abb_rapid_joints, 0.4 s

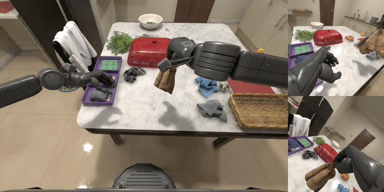R joints 87 46 -77 133 34 -81 74, 464 -97 340, 41 9 -91, 89 19 42, 0, tips 12 50 120, 18 59 126, 4 52 124, -13 50 122, -28 52 110. L joints 72 66 -86 110 101 -27 30, 447 148 203, -18 -68 -71, -97 25 0, 26, tips 15 -27 124, 21 -68 125, 4 -68 125, -12 -68 122, -28 -70 109. Torso joints 319. Base. Head 0 52. Camera 78 1 642, 60 0 -80, 0 -100 0
T_ROB_R: MoveAbsJ [86.6,46.1,-77.1,133.1,34.5,-81.1,74.4], vmax, fine, tool0;
T_ROB_R: g_MoveTo 0.0;
T_ROB_R: Set_thumb [11.9,49.7,120.5];
T_ROB_R: Set_index [18.2,59.0,126.1];
T_ROB_R: Set_middle [3.8,52.0,123.7];
T_ROB_R: Set_ring [-12.7,49.5,121.8];
T_ROB_R: Set_little [-28.1,51.7,109.6];
T_ROB_L: MoveAbsJ [71.7,66.1,-86.1,110.5,101.0,-26.5,30.5], vmax, fine, tool0;
T_ROB_L: g_MoveTo 26.1;
T_ROB_L: Set_thumb [14.9,-26.6,124.1];
T_ROB_L: Set_index [21.5,-67.7,125.1];
T_ROB_L: Set_middle [3.6,-67.8,125.3];
T_ROB_L: Set_ring [-12.3,-67.7,121.8];
T_ROB_L: Set_little [-27.8,-69.5,109.2];
Set_torso [318.8];
Set_base [0.0,0.0,0.0];
Set_head [0.0,51.9];

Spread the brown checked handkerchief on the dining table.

T_ROB_R: MoveAbsJ [86.6,46.2,-77.1,133.1,34.5,-81.1,74.4], vmax, fine, tool0;
T_ROB_R: Set_thumb [19.1,69.2,110.2];
T_ROB_R: Set_index [19.6,38.9,117.8];
T_ROB_R: Set_middle [4.8,47.1,121.0];
T_ROB_R: Set_ring [-12.7,49.9,121.8];
T_ROB_R: Set_little [-28.0,51.7,109.6];
T_ROB_L: g_MoveTo 25.8;
T_ROB_L: Set_thumb [14.7,-26.5,124.1];
T_ROB_L: Set_index [21.5,-67.7,125.0];
T_ROB_L: Set_ring [-12.3,-67.4,121.8];
T_ROB_L: Set_little [-27.8,-69.7,109.2];
Set_base [0.1,0.1,0.0];
Set_head [-0.1,51.8];
